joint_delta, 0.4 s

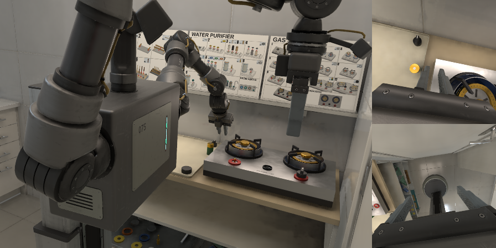R joints 164 -1 -141 92 -32 72 -172, 450 -76 479, 0 0 -100, 0 -100 0, 110. L joints 34 125 -79 112 -39 -16 -11, 142 788 139, 6 50 -87, 99 -11 0, 23. Torso joints 722. Base. Camera 439 -655 631, -31 90 -30, 94 34 5

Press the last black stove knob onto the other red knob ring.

R499499500499500500500500 L543448347348639539395500 B500500500
